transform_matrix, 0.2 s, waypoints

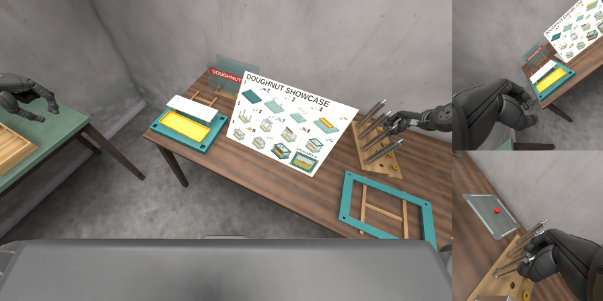R 521 -618 164, 0 0 -100, 98 -20 0, 15, tips 13 25 104, 20 52 105, 5 52 105, -8 34 53, -17 33 48. L 392 408 388, 0 0 -100, -91 42 0, 16, tips 12 -25 104, 20 -54 105, 5 -54 105, -8 -34 55, -18 -33 50. Base. Head 0 58. Camera 121 -1 668, 52 0 -85, 0 -100 0
right matrix: 0.197 0.980 -0.001 0.521 0.980 -0.197 0.003 -0.618 0.002 -0.002 -1.000 0.164; gripper: 0.015; thumb: 0.013 0.025 0.104; index: 0.020 0.052 0.105; middle: 0.005 0.052 0.105; ring: -0.008 0.034 0.053; little: -0.017 0.033 0.048
left matrix: -0.423 -0.906 0.000 0.392 -0.906 0.423 0.002 0.408 -0.002 0.001 -1.000 0.388; gripper: 0.016; thumb: 0.012 -0.025 0.104; index: 0.020 -0.054 0.105; middle: 0.005 -0.054 0.105; ring: -0.008 -0.034 0.055; little: -0.018 -0.033 0.050
base: 0.000 0.000 0.000
head: 0.000 1.018

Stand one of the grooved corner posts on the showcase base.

right matrix: 0.203 0.979 0.005 0.521 0.979 -0.203 0.003 -0.617 0.003 0.004 -1.000 0.191; gripper: 0.000; thumb: 0.015 0.044 0.097; index: 0.018 0.042 0.101; middle: 0.004 0.043 0.101; ring: -0.008 0.034 0.051; little: -0.017 0.033 0.046
left matrix: -0.423 -0.906 0.001 0.393 -0.906 0.423 0.002 0.408 -0.002 0.000 -1.000 0.387; thumb: 0.012 -0.025 0.105; index: 0.019 -0.054 0.105; little: -0.017 -0.033 0.050
base: -0.001 0.000 0.001
head: -0.005 1.011
